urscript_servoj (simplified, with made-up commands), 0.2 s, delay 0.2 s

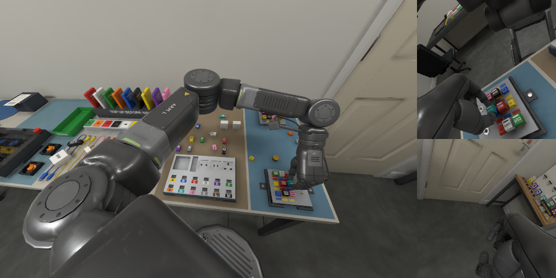R joints 103 107 -90 129 71 -66 37, 360 -457 122, 0 0 -100, 98 -20 0, 10, tips 18 29 107, 18 65 108, 7 43 74, -10 40 66, -21 39 59. L joints 95 14 -97 83 127 -77 -85, 393 -38 53, 0 0 -100, 84 54 -1, 4, tips 15 -33 124, 16 -60 126, 6 -44 66, -10 -41 59, -21 -41 54. Torso joints 219. Base. Head 37 46. Camera 111 46 500, 47 42 -77, 60 -80 -7
right: servoj([1.7893, 1.8620, -1.5635, 2.2447, 1.2351, -1.1435, 0.6506])
right: rq_move(227)
right: set_thumb([0.018, 0.029, 0.107])
right: set_index([0.018, 0.065, 0.108])
right: set_middle([0.007, 0.043, 0.074])
right: set_ring([-0.010, 0.040, 0.066])
right: set_little([-0.021, 0.039, 0.059])
left: servoj([1.6626, 0.2430, -1.6870, 1.4542, 2.2186, -1.3446, -1.4827])
left: rq_move(245)
left: set_thumb([0.015, -0.033, 0.124])
left: set_index([0.016, -0.060, 0.126])
left: set_middle([0.006, -0.044, 0.066])
left: set_ring([-0.010, -0.041, 0.059])
left: set_little([-0.021, -0.041, 0.054])
set_torso([0.219])
set_base([0.000, 0.000, 0.0000])
set_head([0.6503, 0.7987])

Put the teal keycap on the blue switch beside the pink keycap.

right: set_index([0.017, 0.064, 0.108])
right: set_middle([0.007, 0.044, 0.074])
right: set_ring([-0.010, 0.041, 0.066])
left: servoj([1.6499, 0.2441, -1.6912, 1.4551, 2.2074, -1.3364, -1.4865])
left: rq_move(255)
left: set_thumb([0.017, -0.039, 0.122])
left: set_index([0.017, -0.053, 0.124])
left: set_ring([-0.011, -0.042, 0.058])
left: set_little([-0.021, -0.040, 0.054])
